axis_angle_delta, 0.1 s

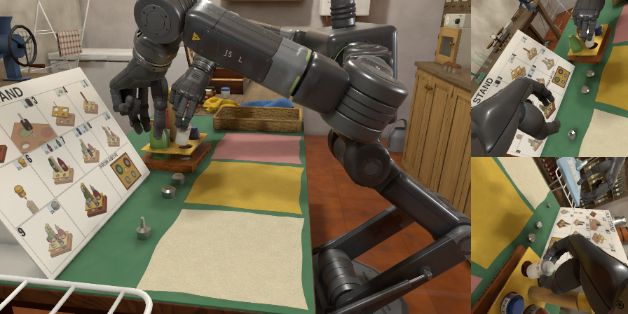R 472 119 118, 35 -6 -93, 20 98 2, 26, tips 15 25 124, 24 68 126, 6 66 125, -10 43 56, -22 42 51. L 500 420 193, 0 0 -100, -64 77 0, 36, tips 15 -21 124, 23 -72 126, 6 -72 125, -10 -40 66, -21 -39 60. Base. Camera 365 1066 385, -2 -93 -36, -100 3 0

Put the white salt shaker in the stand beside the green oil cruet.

right position: -0.2 0.1 0.1; rotation: 0.30 0.95 0.00 1.6; gripper: 1.1; thumb: 0.2 1.7 -0.5; index: -0.2 -1.2 -0.3; middle: 0.0 -0.5 -0.2; ring: 0.0 -0.1 0.0; little: 0.1 -0.1 0.1
left position: 0.0 0.0 0.0; thumb: 0.0 0.0 0.0; index: 0.0 0.0 0.0; middle: 0.0 -0.1 0.0; ring: 0.0 0.0 0.0; little: 0.1 0.0 -0.1
